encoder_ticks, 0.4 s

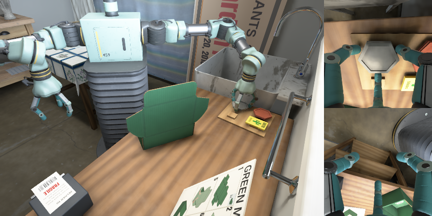R joints 90 46 -81 120 -127 121 83, 423 -201 918, 0 0 -100, -64 77 0, 85, tips 0 -51 146, 44 25 147, -44 25 147. L joints 73 98 -89 94 -115 88 46, 283 635 799, 0 0 -100, 24 97 0, 79, tips 0 48 146, 41 -24 146, -41 -24 146. Torso joints 282. Base. Camera 1028 166 1362, -80 6 -60, 8 100 0
3078,2572,1127,3411,606,3423,2989,85,0,-51,146,44,25,147,-44,25,147,2882,3167,1030,3118,745,3049,2566,79,0,48,146,41,-24,146,-41,-24,146,282,0,0,2048

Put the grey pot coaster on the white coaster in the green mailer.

3078,2572,1127,3411,606,3423,2989,86,0,-51,146,45,26,147,-45,26,147,2881,3168,1027,3118,747,3042,2570,67,0,43,147,36,-21,146,-36,-21,147,282,0,0,2048
